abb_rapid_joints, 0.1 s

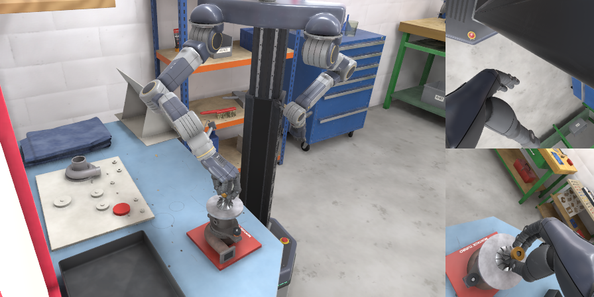R joints 17 60 -70 65 81 -67 -48, 530 19 201, 0 -1 -100, 9 100 -1, 18, tips 14 32 124, 24 65 125, 6 64 124, -10 41 63, -21 39 57. L joints -17 -63 -17 120 0 -103 0, -147 185 150, -91 39 -14, -2 29 96, 96, tips 15 12 123, 21 -106 124, 4 -106 125, -13 -107 122, -28 -104 102. Torso joints 676. Base. Camera 1377 268 869, -83 -25 -50, -31 95 3
T_ROB_R: MoveAbsJ [17.0,59.6,-70.3,64.6,80.7,-66.6,-48.3], vmax, fine, tool0;
T_ROB_R: g_MoveTo 17.6;
T_ROB_R: Set_thumb [14.4,32.0,123.6];
T_ROB_R: Set_index [24.0,64.7,124.7];
T_ROB_R: Set_middle [5.8,64.5,124.2];
T_ROB_R: Set_ring [-9.9,40.6,62.9];
T_ROB_R: Set_little [-20.9,39.1,56.5];
T_ROB_L: MoveAbsJ [-17.1,-62.5,-17.1,119.5,-0.5,-102.8,0.2], vmax, fine, tool0;
T_ROB_L: g_MoveTo 96.0;
T_ROB_L: Set_thumb [15.1,12.0,123.1];
T_ROB_L: Set_index [21.1,-105.7,124.2];
T_ROB_L: Set_middle [4.0,-106.2,125.3];
T_ROB_L: Set_ring [-12.5,-106.9,121.5];
T_ROB_L: Set_little [-28.1,-104.4,102.2];
Set_torso [676.3];
Set_base [0.0,0.0,0.0];

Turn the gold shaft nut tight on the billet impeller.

T_ROB_R: MoveAbsJ [20.5,54.2,-70.8,76.4,59.9,-61.5,-15.9], vmax, fine, tool0;
T_ROB_R: g_MoveTo 2.3;
T_ROB_R: Set_thumb [17.4,51.0,116.6];
T_ROB_R: Set_index [22.0,53.7,121.7];
T_ROB_R: Set_middle [5.8,55.5,121.2];
T_ROB_R: Set_ring [-9.9,40.6,60.5];
T_ROB_R: Set_little [-20.1,39.9,54.2];
T_ROB_L: MoveAbsJ [-17.1,-62.4,-17.1,119.6,-0.4,-103.0,0.1], vmax, fine, tool0;
Set_base [0.0,0.1,0.0];
